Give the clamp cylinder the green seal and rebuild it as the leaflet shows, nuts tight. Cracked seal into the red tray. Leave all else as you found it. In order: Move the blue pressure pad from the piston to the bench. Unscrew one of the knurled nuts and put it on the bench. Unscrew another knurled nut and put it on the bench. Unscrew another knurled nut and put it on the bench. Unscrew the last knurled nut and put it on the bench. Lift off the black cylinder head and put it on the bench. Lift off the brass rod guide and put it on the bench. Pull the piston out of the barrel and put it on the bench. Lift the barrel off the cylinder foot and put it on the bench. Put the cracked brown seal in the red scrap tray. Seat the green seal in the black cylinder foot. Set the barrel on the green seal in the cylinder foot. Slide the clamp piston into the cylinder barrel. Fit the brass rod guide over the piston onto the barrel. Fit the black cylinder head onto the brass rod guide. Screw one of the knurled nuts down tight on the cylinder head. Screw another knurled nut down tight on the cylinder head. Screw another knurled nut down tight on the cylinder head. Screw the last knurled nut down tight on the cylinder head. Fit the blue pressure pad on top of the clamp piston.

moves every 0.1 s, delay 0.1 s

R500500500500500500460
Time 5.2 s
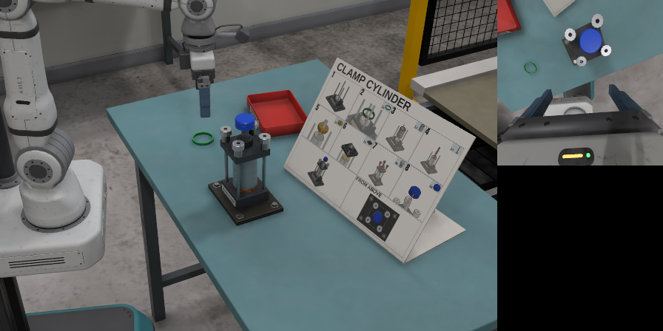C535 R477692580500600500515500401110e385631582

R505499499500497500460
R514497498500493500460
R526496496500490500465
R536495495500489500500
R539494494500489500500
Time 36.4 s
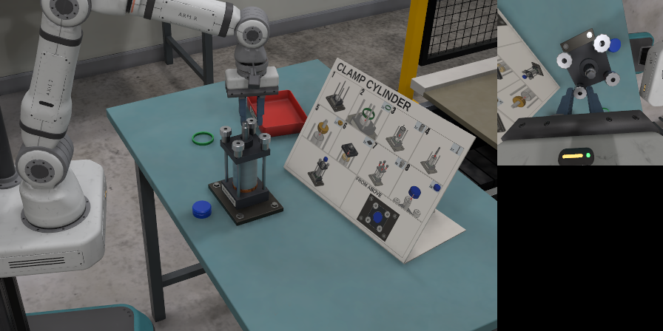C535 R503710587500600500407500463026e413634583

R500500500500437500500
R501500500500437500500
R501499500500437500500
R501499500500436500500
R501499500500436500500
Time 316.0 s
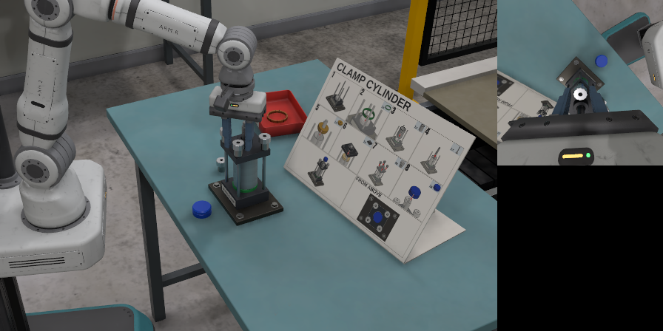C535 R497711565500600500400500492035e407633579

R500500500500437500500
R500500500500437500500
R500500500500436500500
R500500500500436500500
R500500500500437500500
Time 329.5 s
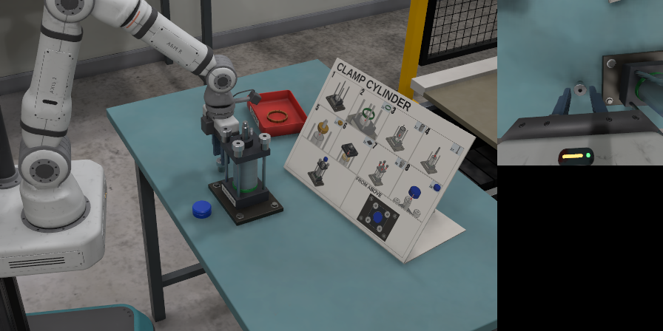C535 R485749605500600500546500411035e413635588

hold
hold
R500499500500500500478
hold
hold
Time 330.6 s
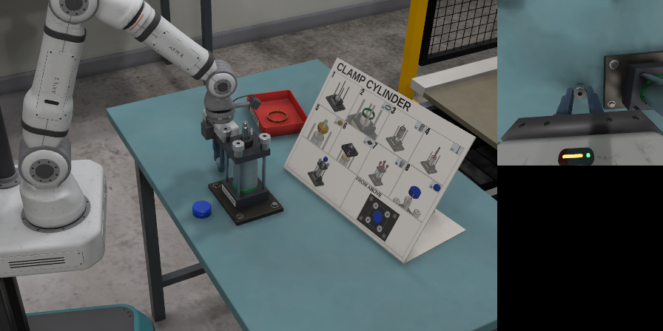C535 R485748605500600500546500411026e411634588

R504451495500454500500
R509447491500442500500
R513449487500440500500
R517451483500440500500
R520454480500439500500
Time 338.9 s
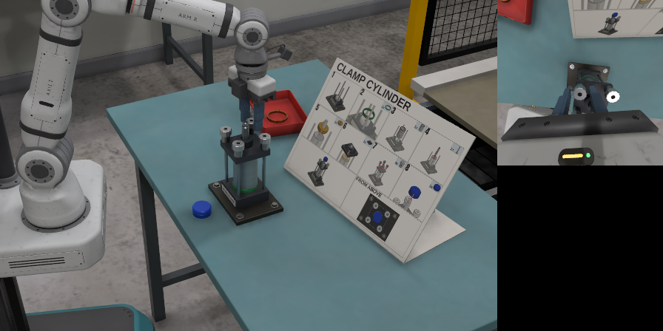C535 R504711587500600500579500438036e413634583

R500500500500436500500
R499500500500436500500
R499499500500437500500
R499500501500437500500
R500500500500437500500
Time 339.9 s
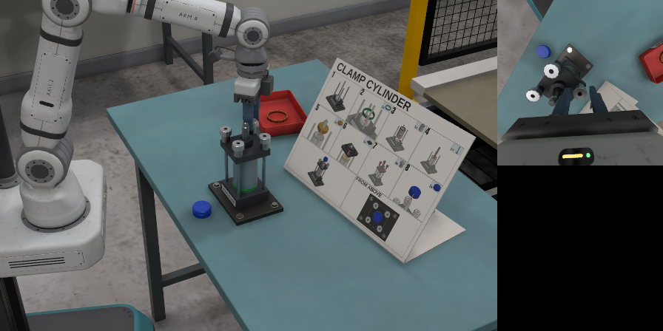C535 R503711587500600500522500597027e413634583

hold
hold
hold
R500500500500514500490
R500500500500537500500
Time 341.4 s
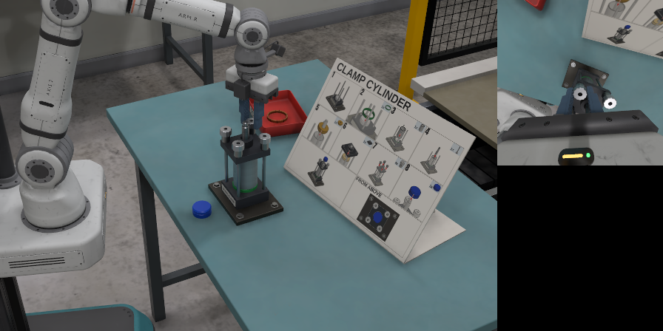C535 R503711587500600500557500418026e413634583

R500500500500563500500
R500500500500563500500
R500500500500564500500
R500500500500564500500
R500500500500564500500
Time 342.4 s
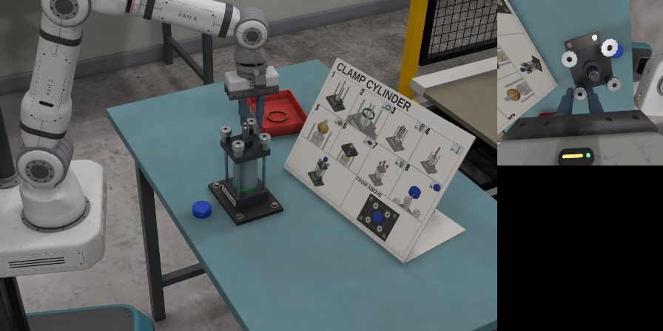C535 R503711587500600500400500493026e413634583

R500500500500563500500
R500500500500564500500
R500500500500564500500
R500500500500564500500
R500500500500550500500
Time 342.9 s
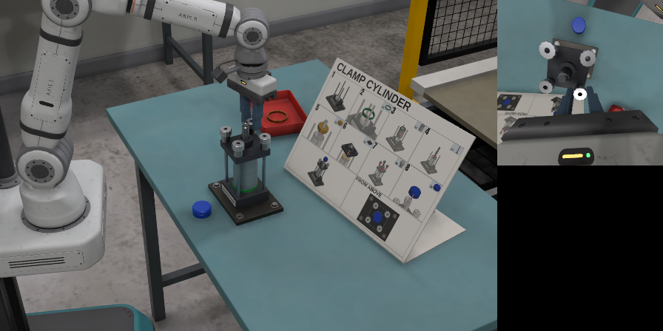C535 R503711587500600500458500591026e413634583

R500500500500527500500
hold
hold
hold
R500500500500500500510
hold
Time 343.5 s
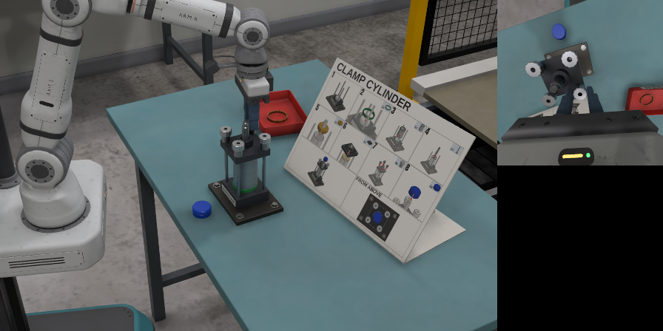C535 R503711587500600500471500596026e413634583

hold
hold
hold
hold
R500500500500486500500
R500499500500463500500
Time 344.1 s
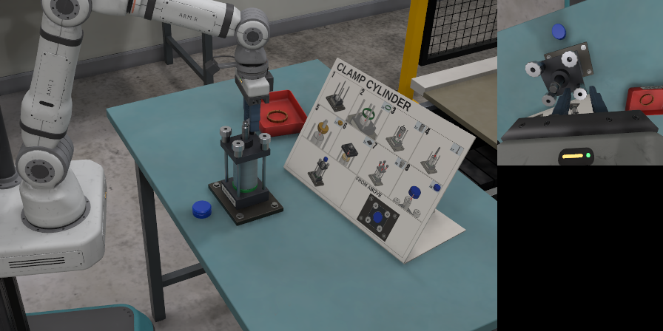C535 R503711587500600500465500594036e413634583

R499499500500445500500
R499500500500438500500
R500500500500436501500
R501500500500436501500
R501500500500437500500
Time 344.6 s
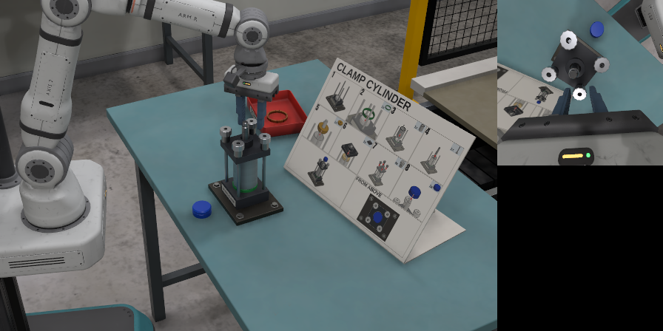C535 R504711587500600499402500517036e413635583

R499500500500437500500
R499499500500436500500
R500500500500436500500
R500500500500437500500
R500500500500437500500
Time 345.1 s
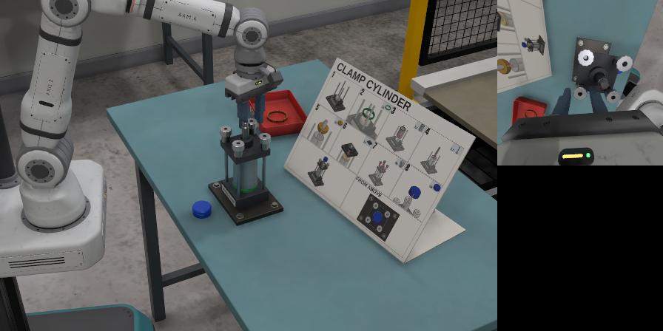C535 R503711587501600499440500420036e412634583

R500500500500437501500
R500500500500436501500
R500500500500436500500
R500499500500437500500
R500499500500437500500
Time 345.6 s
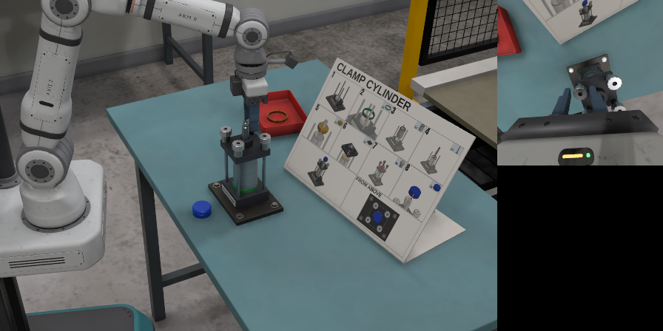C535 R503711587501600500545500411036e412634583

R500500500500436500500
R500500500500436500500
R500500500500437500500
R500500500500437500500
R500500500500437500500
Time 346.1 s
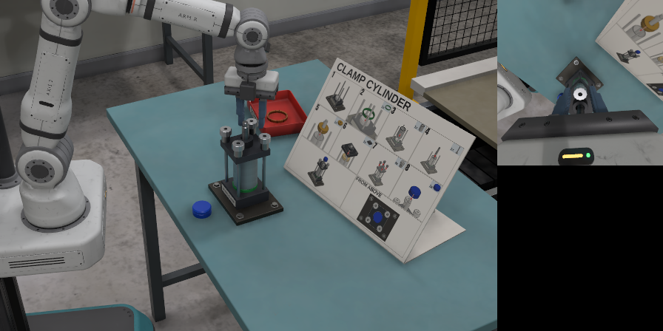C535 R504711587500600500600500500036e413634583

R499499500500436500500
R500500500500436500500
R500500500500437500500
R500500500500437500500
R500499500500450500478
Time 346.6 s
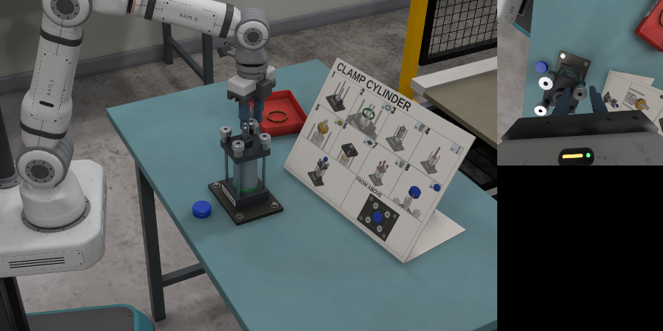C535 R503711587500600500535500594036e413634583

R500500500500473500500
hold
hold
R500500500
hold
R500500500500513500490
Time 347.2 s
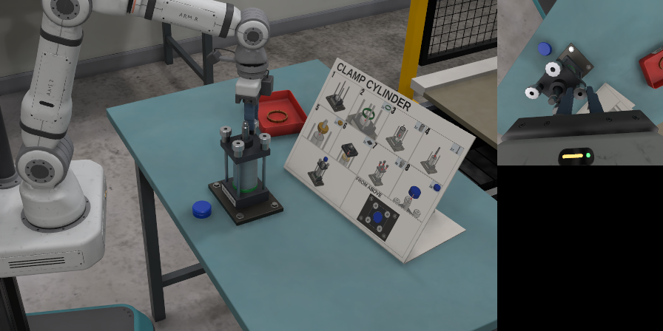C535 R503711587500600500522500598026e413635583

R500500500500537500500
R500500500500556500500
R500500500500562500500
R500500500500563500500
R500500500500564500500
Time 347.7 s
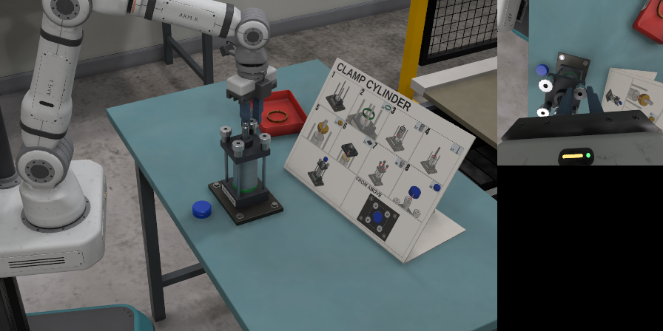C535 R503711587500600500589500546026e413634583

R500500500500564500500
R500500500500563500500
R500500500500563500500
R500500500500564500500
R500500500500564500500
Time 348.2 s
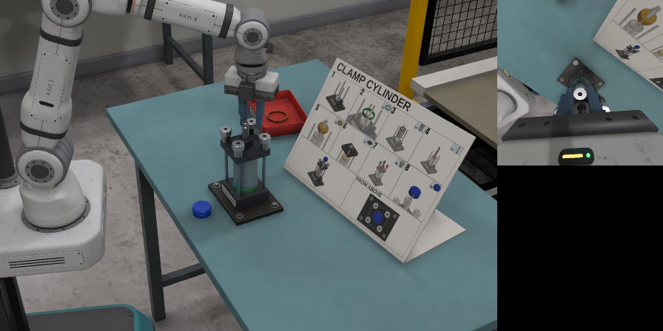C535 R503711587500600501587500450026e413634583

R500500500499563500500
R500500500499563500500
R500500500500564500500
R500500500500564499500
R500500500500564500500
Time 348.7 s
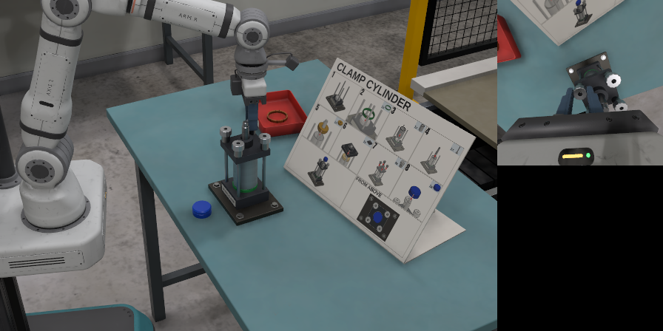C535 R503711587500600500494500400026e413634583

R500500500500563500500
R500500500500563500500
R500500500500563500500
R500500500500564500500
R500500500499564500500
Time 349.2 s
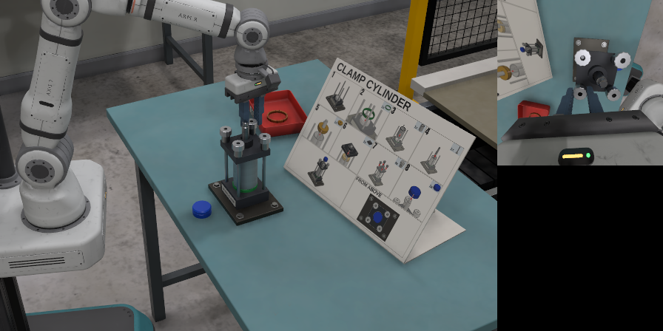C535 R503711587500600500404500471026e413634583

R500500500499564500500
R500500500500563500500
R500500500500563500500
R500500500500564500500
R500500500500564500500
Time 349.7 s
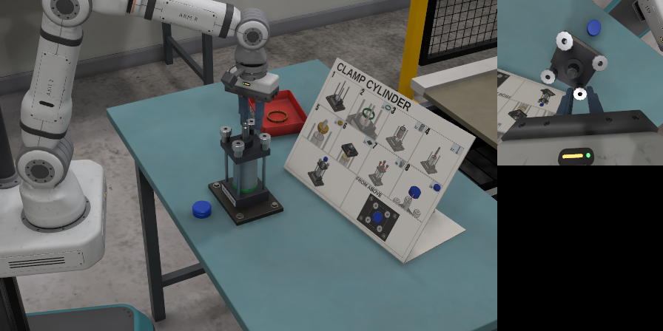C535 R503711587500600500423500564026e413635583

R500500500500550500500
R500500500500527500500
hold
hold
hold
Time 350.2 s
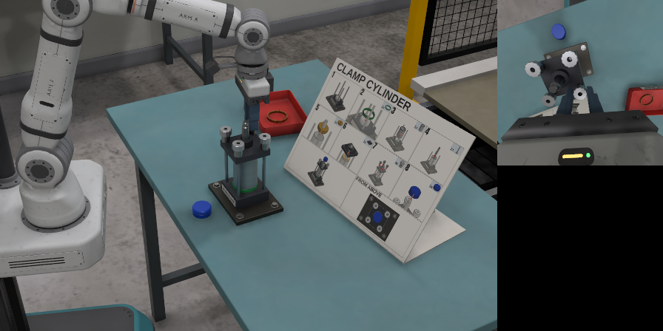C535 R503711587500600500471500596026e413635583

R500500500500500500510
hold
hold
hold
R499500500500486500500
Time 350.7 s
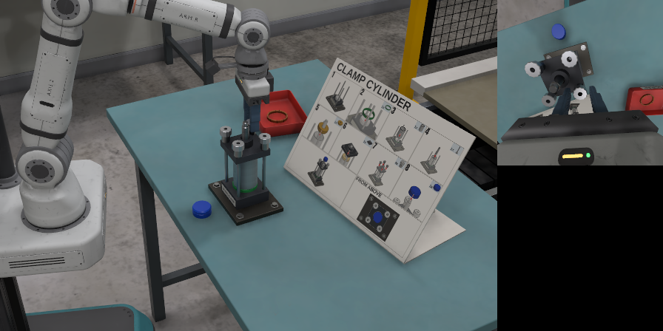C535 R503712587500600500470500595036e413635583

R499500500500463500500
R500500500500445500500
R500500500500438500500
R500500500500436500500
R500499500500436500500
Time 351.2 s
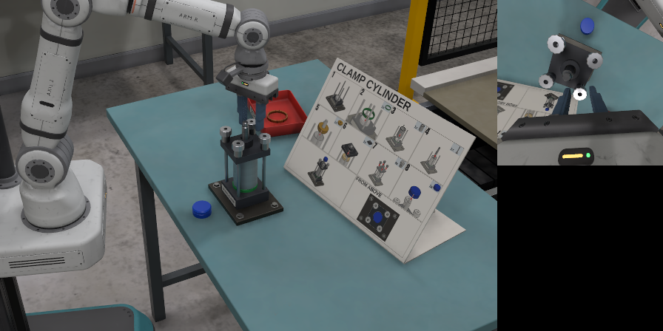C535 R503712587500600499408500539036e413634583

R500499500500436500500
R500500500500437500500
R500500500500437500500
R500500500500437500500
R500500500500436501500
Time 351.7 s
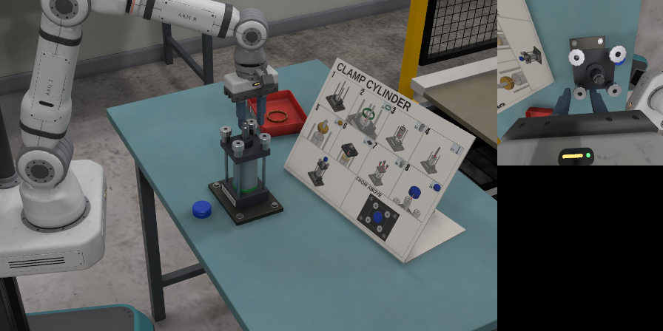C535 R503712587501600500432500427036e412634583

R500500500500436501500
R500500500500437500500
R500500500500437500500
R500499500500437500500
R500500500500436500500
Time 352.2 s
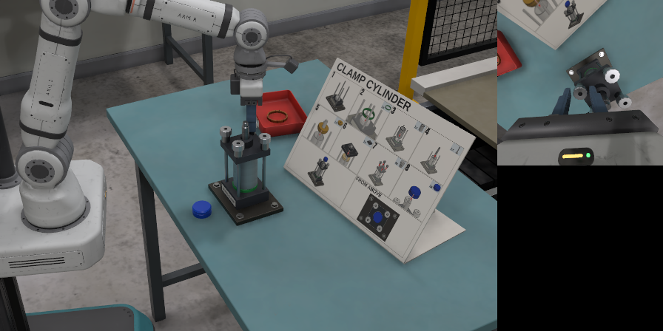C535 R503712587500600500524500403036e413634583

R500500500500436500500
R499500500500436500500
R500500500500437500500
R500500500500437500500
R500499500500437500500
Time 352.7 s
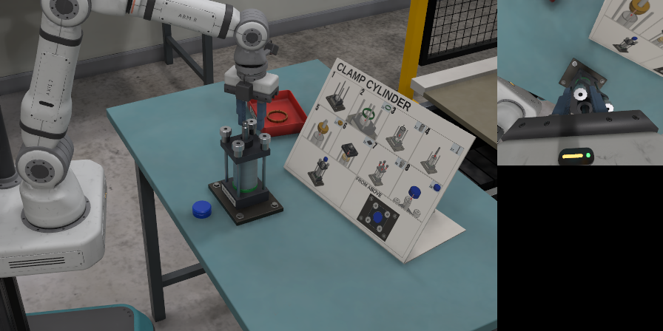C535 R503712587500600501598500478036e413634583

R500499500500436500500
R500500500500436500500
R500500499500437500500
R500500500500437500500
R500500500500437500500
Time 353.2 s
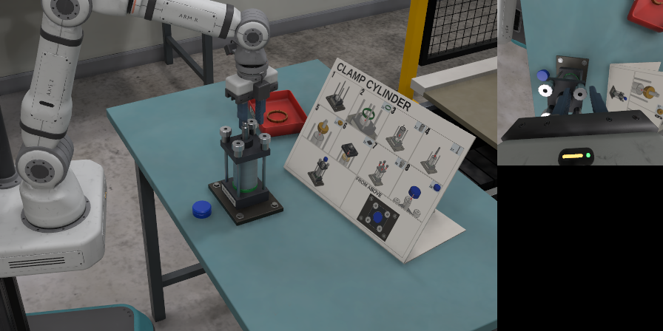C535 R503712587499600500554500584036e413635583

R500500500500450500478
R500499500500473500500
hold
R499500500
hold
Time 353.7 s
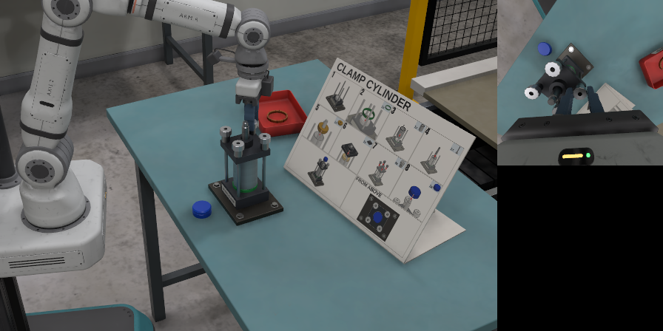C535 R503711587500600500522500598026e413635583

hold
R499500500500513500490
R499500500500537500490
R499500500500556500500
R500500500500563500500
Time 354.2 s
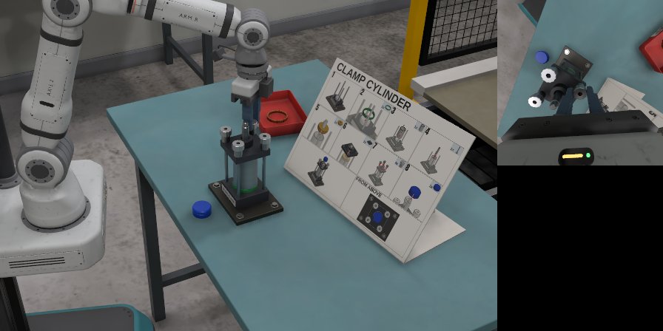C535 R503711587500600500560500580026e413634583

R500500500500564500500
R500500500500564500500
R500500500500564500500
R500500500500563500500
R500500500500563500500
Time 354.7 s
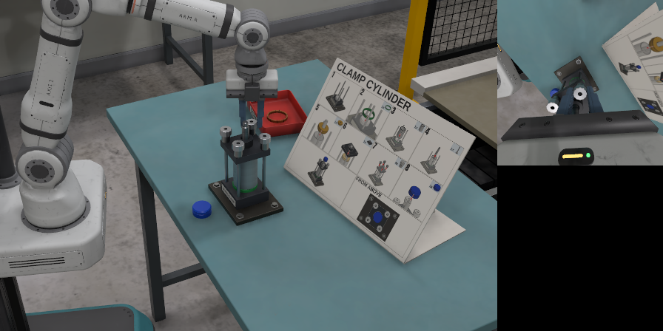C535 R503712587500600501598500481026e413634583

R500500500500564500500
R500500500500564500500
R500500500500563500500
R500500500500563500500
R500500500500564500500
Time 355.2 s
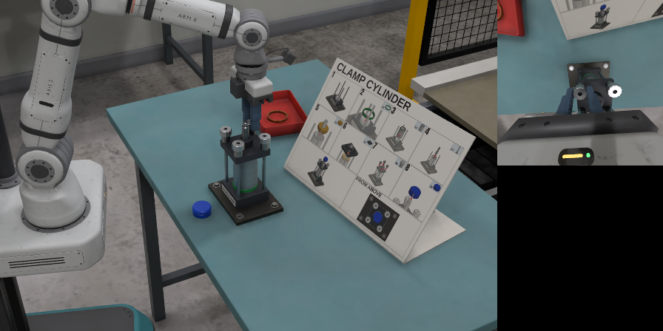C535 R503712587500600500517500401026e413634583

R500500500500564500500
R500500500500564500500
R500500500500563500500
R500500500500563500500
R500500500500563500500
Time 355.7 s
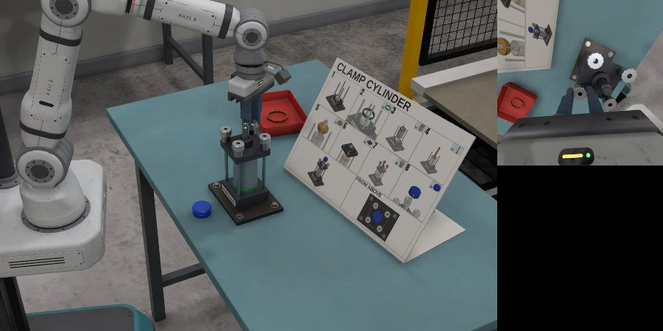C535 R503712587501600500419500441026e412634583

R500500500500564500500
R500500500500564500500
R500500500500564500500
R500500500500563500500
R500500500500563500500
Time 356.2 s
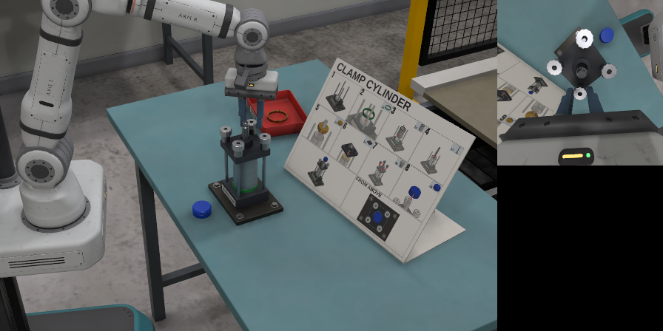C535 R503712587500600500411500546026e413634583

R499500500500564500500
R499500500500564500500
R499500500500550500500
R499500500500527500500
hold
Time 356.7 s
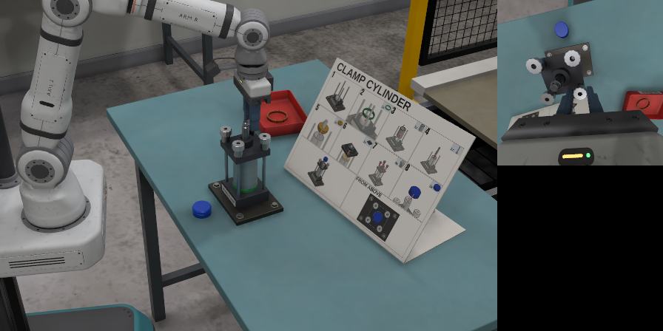C535 R503712587500600500471500596026e413634583

hold
hold
R499500500500499500510
hold
hold
R500500500
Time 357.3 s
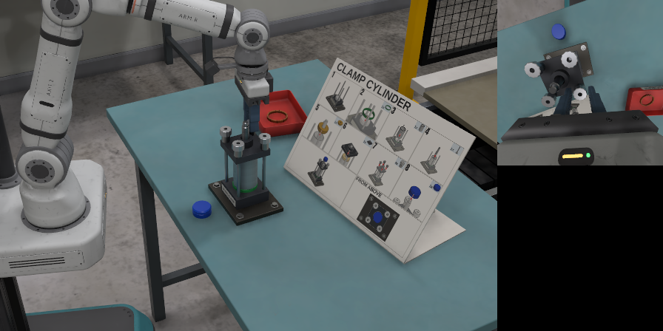C535 R503712587500600500470500596036e413634583

R500500500500488500500
R500500500500467500500
R500500500500451500500
R500500500500445500500
R500500500500444500500
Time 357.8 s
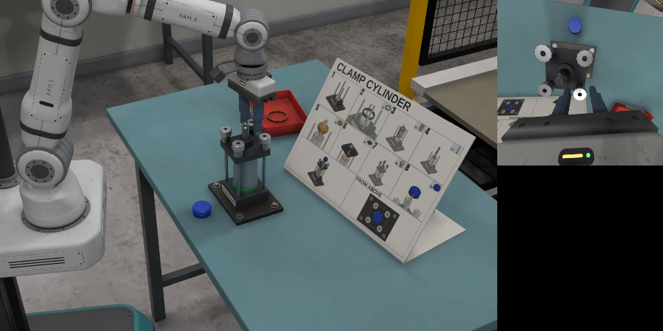C535 R503712587500600500423500564036e413634583

R500500500500443500500
R500499500500443500500
R500500500500444501500
R500500500500444501500
R500500500500444500500
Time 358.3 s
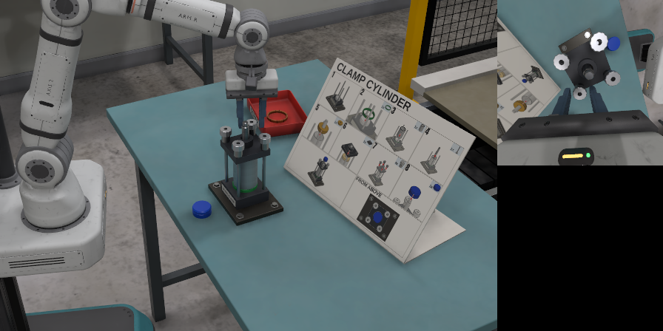C535 R503712587500600499404500471036e413635583

R500499500500444500500
R500499500500444500500
R500500500500443500500
R500500500500443500500
R500500500500455500478
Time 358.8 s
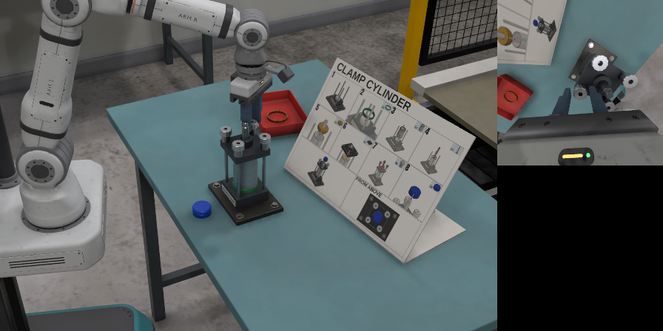C535 R503712587501600500471500404036e412634583

R500500500500477500500
R500500500500493500500
hold
hold
R500500500
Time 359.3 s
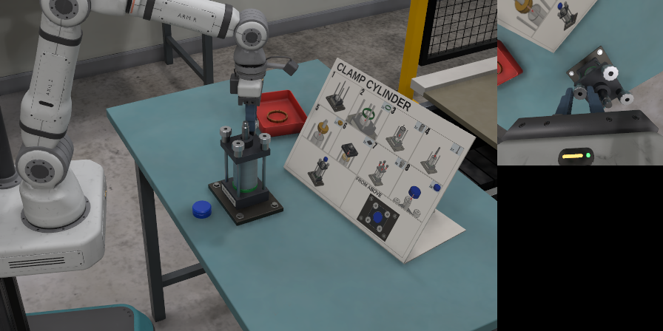C535 R503712587501600500492500400026e412634583

hold
hold
R500500500500512500500
R500500500500533500500
R500500500500550500500
R500500500500556500500
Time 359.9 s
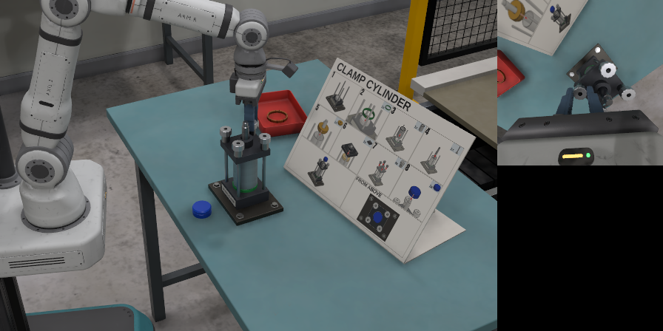C535 R503712587501600499455500411026e412634583

R500500500500556500500
R500500500500556500500
R500500500500556500500
R500500500500556500500
R500500500500557500500
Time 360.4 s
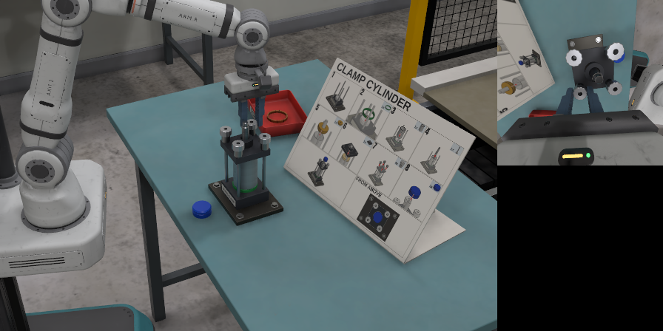C535 R503712587500600499401500488026e413634583

R500500500500557500500
R500500500500556500500
R499500500500556500500
R499500500500557500500
R499500500500557500500
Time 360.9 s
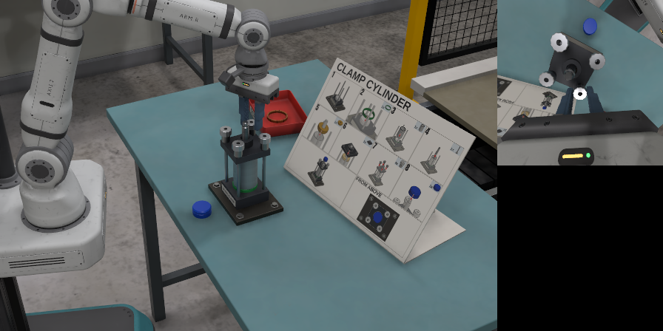C535 R504712587499600500435500576026e413635583

R499500500500545500500
R499500500500524500500
R500500500500508500500
hold
hold
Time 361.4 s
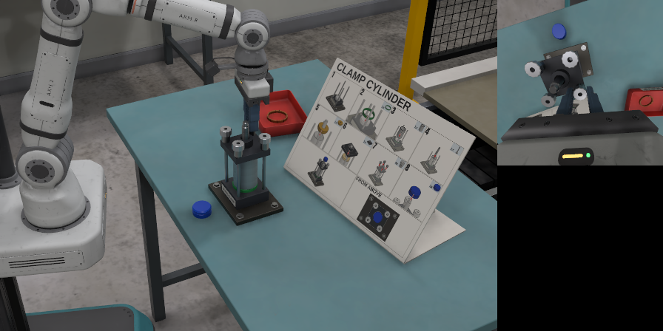C535 R503712587500600500470500595025e413635583

R500500500500501500510
hold
hold
hold
hold
R500500500
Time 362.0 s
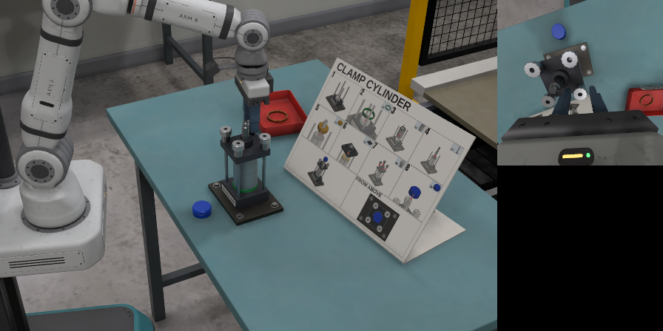C535 R503712587500600500471500596035e413635583

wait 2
R500489500
R500478500500499500500
R499467499500492500500
R496463497500483500529
R488464490500466500500
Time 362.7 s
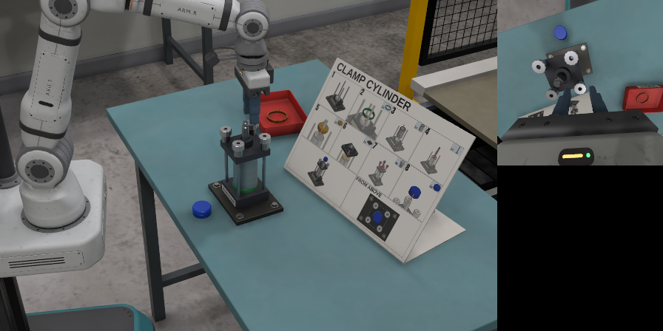C535 R503703587500600500464500593035e411634583

R478468482500450500500
R469478475500442500500
R464489471500440500500
R465505471500440500500
R467517473500440500500
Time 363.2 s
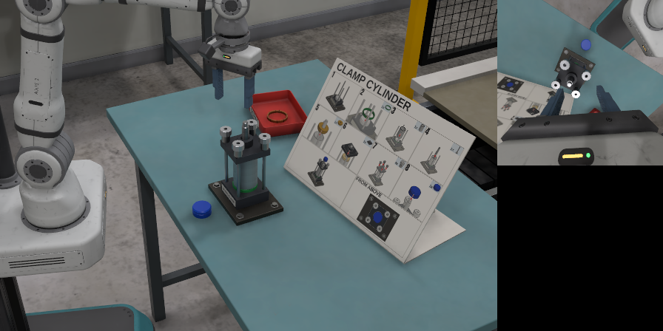C535 R488692574501600500402501520064e396631581

R473530478500440501500
R478537482499440501500
R484543487499440500500
R488546490500440500500
R491548493500440500500
